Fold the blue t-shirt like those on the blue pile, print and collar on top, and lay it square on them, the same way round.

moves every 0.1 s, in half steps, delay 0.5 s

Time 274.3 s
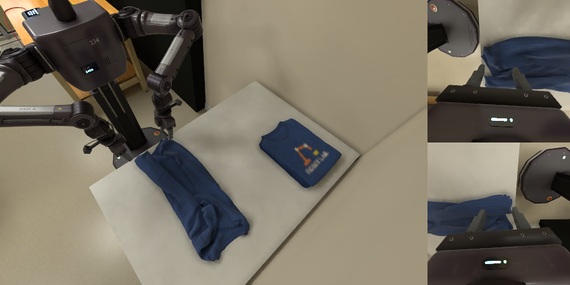C558 R395705362515599503434508575060e319608340 L435709394491599488566497425063e470612465

R501524516502500498500 L480520502496500500500e497516490
R501522516502500496504 L482516503
R501518512 L486512503498502502500
R501514510502502498500 L488510503498502502503
R502506506 L492506501
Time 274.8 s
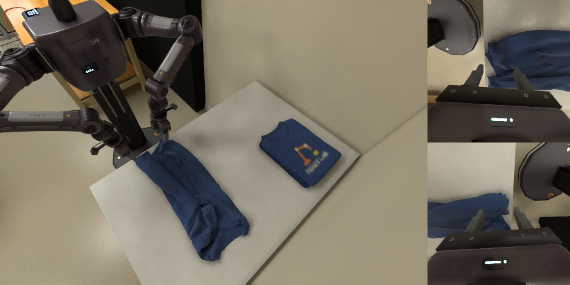C558 R396715368518598506434507575066e321613339 L428716394489598484566495425068e469616463

R500500504500500500500
R498498502
hold
hold
hold
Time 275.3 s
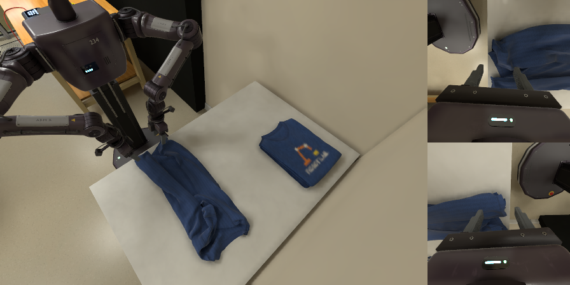C558 R397721371520598508435507575070e323617339 L424721394489598482565493425068e469619462

R500504502 L500504502
R502512500 L500510502498498500497
R502516500 L498516502
R504518498500500500497 L498520502
R504522498 L498522502498500498500
R504526500 L498522504
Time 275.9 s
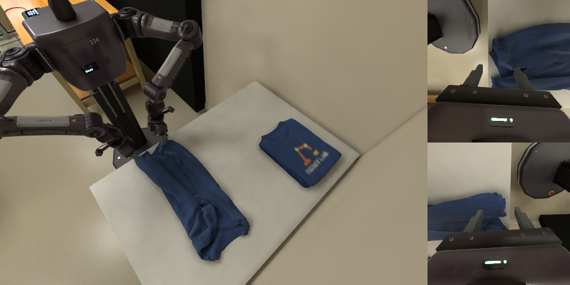C558 R397721371520598508435507575070e323617339 L423721394489598481565493425071e469619462

R504526498498502498500 L496524506498498498495
R504524498 L498524504498498498494
R502522498 L498522502
R504520498 L498520502
R504516500500502500500 L498516502498498500500
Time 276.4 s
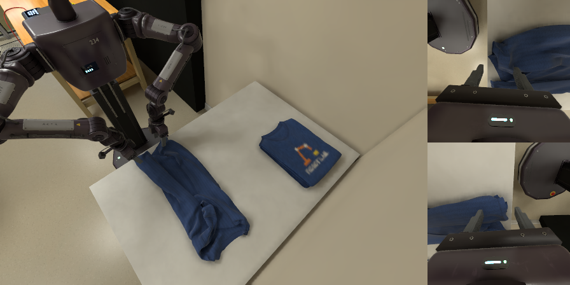C558 R398727371520598509435507575070e325620339 L423726394490597480566492425068e469622461

R502512500 L498512502
hold
R498500500500500500493 L500500502500500498500
R500500498
R502502496498500498487 L498500502500500500493
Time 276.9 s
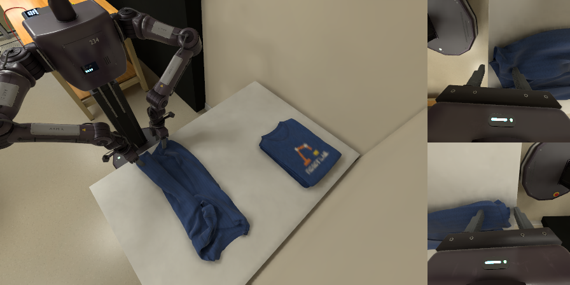C558 R400733370521597508435508576067e327624340 L423733395491597479567490426062e468627460

R504502498 L500500500
R504502496498500500481 L504500498498500498486
R507502492498500498500 L504502496
R507500492498502498493 L504504496498500498489
R506500494496502498500 L504502496
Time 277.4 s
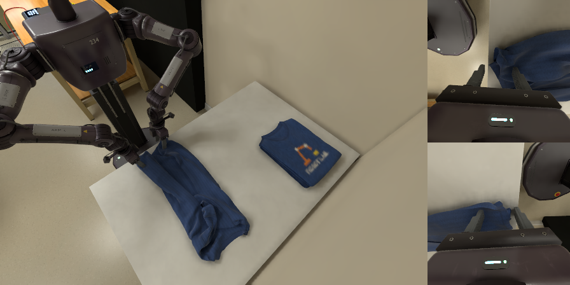C558 R400735369521597508436508576067e328625340 L422734395492597478567489427062e468628460

R506500494496500498494 L502502496496498498494
R506500496496500496500 L504502494
R504500498496500496494 L504502496496500498494
R506500494496502496500e504496500 L504502494496498496500e499494492
R504500494496502498494 L504502496496498496494e498496494
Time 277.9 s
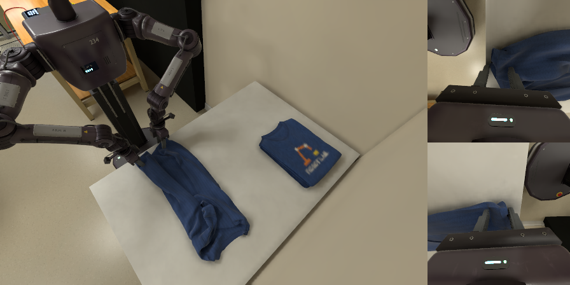C558 R401735368522597506436509577042e328626340 L423735394493597477567487427042e468628460

R504500494496502496500 L506502494
R502500496496500496493 L504502496498500500494
R504500496496500496500 L504502494
R504500496496500498494 L504504496498500500493
R504502496 L504504494
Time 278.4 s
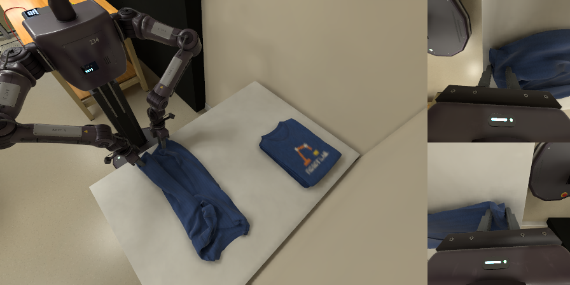C558 R403735367524597503437513577025e328625340 L424734392496596474568483428025e468628460

R502502496500500500495 L504506496500500500495
R504502494 L506506494
R504502494 L506508498
R506502494 L508508499
R504502494 L508508497
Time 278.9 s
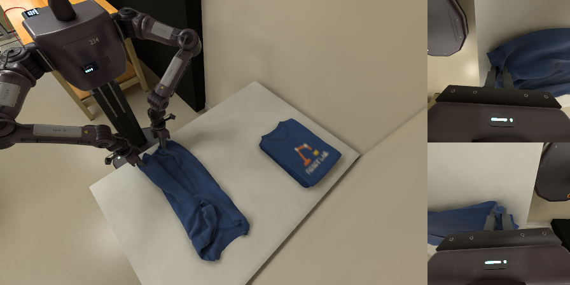C558 R404735365527596500438517576012e328625340 L426734391497596472567481429012e468627460

hold
R502502498
L506508498
hold
hold
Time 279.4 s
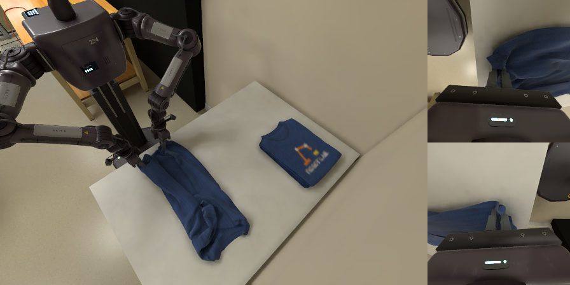C558 R405735364527596501438517576007e329625340 L426734390496596472567481428007e468628460

R502498500 L506502500
R500494500 L506496502502500498500
R500490502500498502500 L506490504
R498484506 L502484506502502500500
R497480508498498502500 L501478510504504500500
R496480506 L501476512504504500500
R496480506500498502500 L503476512504502500500
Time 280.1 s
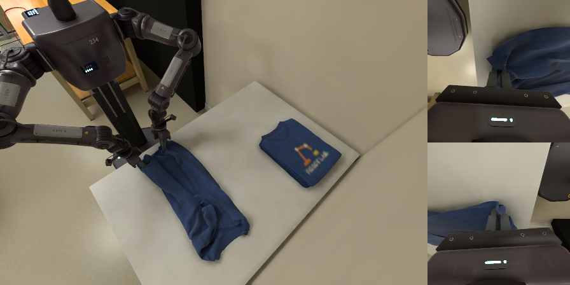C558 R405735364527596500438517576006e329625340 L427734390497596472567482428007e468627460

R496478504500496502500 L503478512504502500500
R496478504500498504500 L505478512
R494478506502500504500 L507478515504500500500
R493478510502500504500e502496500 L509478519506500500500e504480506
R493476508502500504500e506482502 L510478521
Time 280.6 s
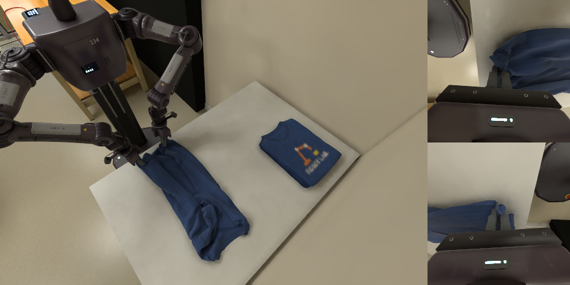C558 R405731364525597500436517575006e328623340 L428729391496597476565484426006e469624461

R491478507502500504500 L510480521504498500500
R493480508502500506500 L512480521504500500500
R493480508 L512482521504500500500
R493482508500500504500 L510486521504500500500
R491484507500500504500 L511488519504500500500
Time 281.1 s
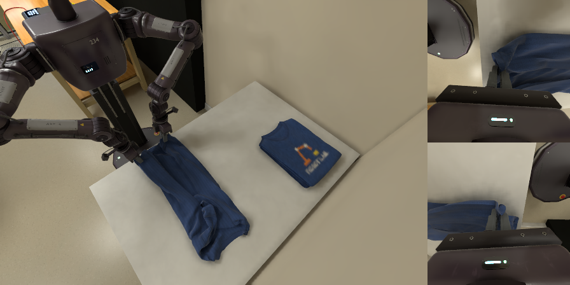C558 R403725366522598502435514575006e328620340 L430723395496598479565487425006e470620464

R491486507 L511490519
R494488506502500502500 L509492517502500500500e501488508
R496490506 L507494515
R496494504500500502500
hold
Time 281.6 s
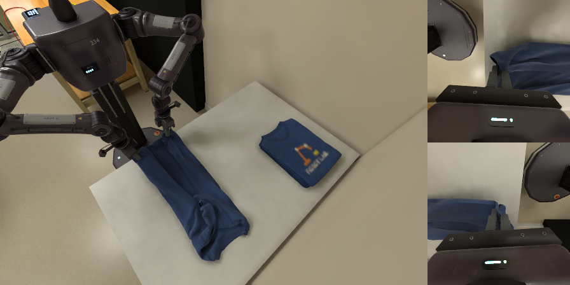C558 R402719367518598502434510575006e329616340 L434719401495598483565490425006e471617469

hold
hold
hold
hold
R498500502
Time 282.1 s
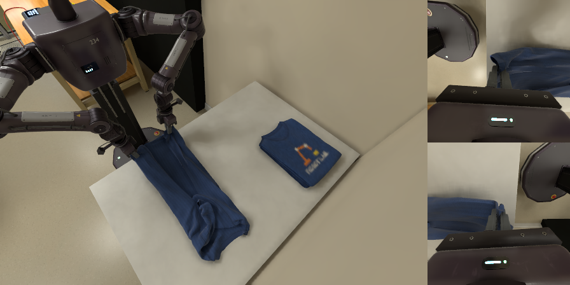C558 R401717368516599503434509575006e328614340 L436717404495599484565491425006e472615472

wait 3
R494500506 L495498508502500500500
R489500511 L491498513
R485500515502500502500 L489500517502500500500
R480500519504500502500 L486500519504500502500
R480500521504500502500 L482500523
R478500522504500504500 L480500525504500502500
R476500524504500504500 L480502529504500502500
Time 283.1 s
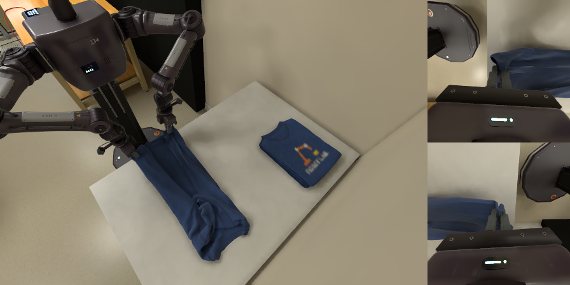C558 R400718369516599503434509575006e328614340 L435717404495599485565492425006e472615472

R474502526504500502500 L480502529504500504500
R474502528504500502500 L478502530504500504500
R474502528504500504500 L477500532504500502500
R474502528504500504500 L477502532506500502500
R472500528504500504500 L477502532506500504500
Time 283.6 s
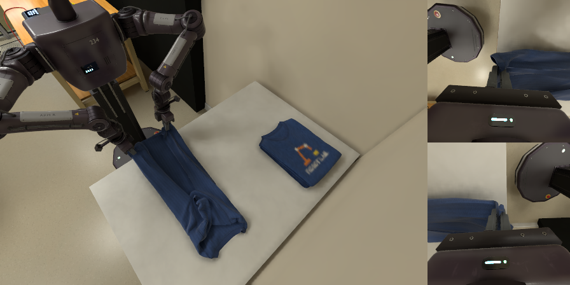C558 R395718374514599506434505575006e327615340 L431718410493599487565495425006e472615474

R472500528504500504500e498496500 L475502532504500504500e502498506
R474502528504500504500 L476502530504500502500
R474502526504500504500 L478500530504500502500
R474502526504500502500 L478500530504500504500
R476500524504500502500 L480502527504500504500
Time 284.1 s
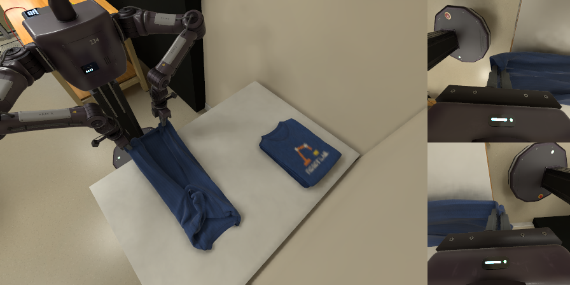C558 R388719381511599509434500575006e325616339 L425719418489599491566500425006e473617477

R478500524504500504500 L480502525504500502500
R480502523504500504500 L482500523504500502500
R480502519 L484500521504500502500
R483500515502500502500 L488500519
R487500511 L491500515
